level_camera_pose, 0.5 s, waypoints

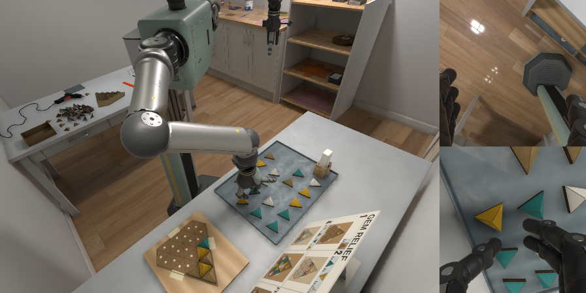R 66 734 523, 9 99 9, 82 -12 56, 25, tips 0 -22 145, 23 21 146, 0 21 147, -23 102 129. L 247 459 1272, 0 100 0, -26 0 -96, 126, tips 0 76 145, 23 -74 147, 0 -74 147, -23 -74 147. Base. Camera 1653, -5 68 73, 100 7 0
R517684381509599509582488556025t500500500i500500500m500500500r500500500 L562615568500600500474500404126t500500500i500500500m500500500r500500500 B500500500

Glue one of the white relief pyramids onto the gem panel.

R537686404500600501571499570025t500501500m500499500
